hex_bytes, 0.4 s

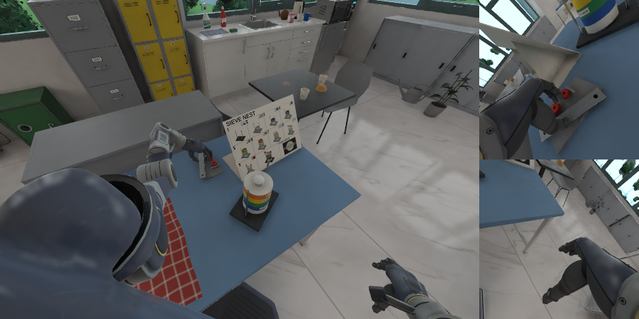R 392 608 65, 0 100 0, 50 0 87, 96, tips 15 -12 123, 21 102 125, 4 107 125, -12 107 122, -28 105 102. L -188 663 594, 15 98 9, -98 16 -10, 40, tips 15 -20 124, 23 -75 125, 6 -75 125, -10 -40 66, -22 -39 60. Base. Head 30 48. Camera 1511, 0 75 67, 100 0 0

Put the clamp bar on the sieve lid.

80080080080080080000080080080080080080080080080080080080080080080082E86C81B87D7CD75C8EF800800800800800800800800800800800800800800800800800800800800
